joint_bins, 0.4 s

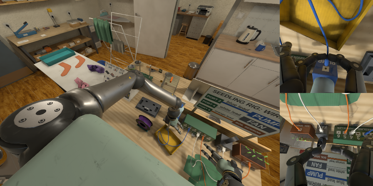R joints -34 -3 14 129 -3 -48 -97, 418 -351 169, 71 -20 -68, 9 98 -19, 21, tips 0 -20 129, 23 101 131, 0 19 131, -23 103 129. L joints 72 7 -115 76 -51 -12 65, 495 -20 61, 7 -13 -99, 5 99 -12, 0, tips 0 12 129, 23 -93 137, 0 -6 132, -23 -93 137. Torso joints 915. Base. Camera 118 40 837, 53 34 -78, 53 -85 0

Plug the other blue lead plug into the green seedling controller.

128 128 128 128 128 128 128 43 128 128 128 128 128 128 128 128 128 128 128 128 124 124 126 116 137 121 122 1 128 128 128 128 128 128 128 128 128 128 128 128 128 128 128 128
